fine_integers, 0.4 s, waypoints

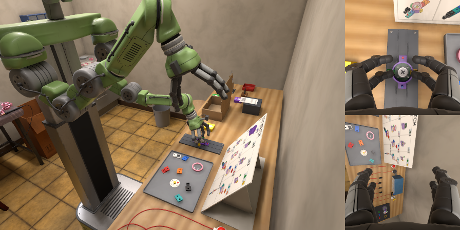R 694 -93 486, 41 11 -90, 90 8 42, 126, tips 18 -74 147, 18 74 147, -18 74 147, -18 -74 147. L 600 261 40, 50 0 -87, 1 -100 0, 36, tips 18 26 131, 18 -26 131, -18 -26 130, -18 26 131. Base. Camera 866 -565 748, -41 74 -53, 89 46 -5
69388,-9323,48623,19124,21163,5400,12610,1842,-7382,14668,1842,7365,14673,-1842,7365,14673,-1842,-7363,14674,59953,26068,4014,30335,108,8091,3649,1842,2620,13058,1842,-2629,13093,-1842,-2588,13042,-1842,2626,13058,0,0,0

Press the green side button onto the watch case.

69404,-9301,48620,19127,21165,5396,12610,1842,-7381,14669,1842,7362,14674,-1842,7362,14674,-1842,-7362,14674,60024,26052,2771,29858,199,7978,3651,1842,2596,13114,1842,-2635,13084,-1842,-2614,13108,-1842,2560,13128,3,9,3
